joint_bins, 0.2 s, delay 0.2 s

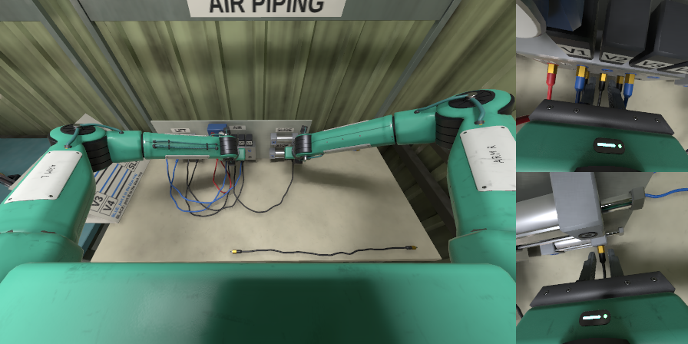R joints 92 30 -126 96 -129 48 -90, 673 -166 73, 49 0 -87, 0 -100 -1, 24. L joints 78 29 -107 94 45 -61 83, 670 109 68, 50 0 -87, -1 -100 0, 24. Torso joints 769. Base. Head 0 53. Camera 131 0 691, 60 0 -80, 0 -100 0

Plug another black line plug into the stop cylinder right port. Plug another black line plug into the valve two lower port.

134 135 130 148 125 143 144 55 132 135 128 149 126 112 146 55 128 128 128 128 128 128
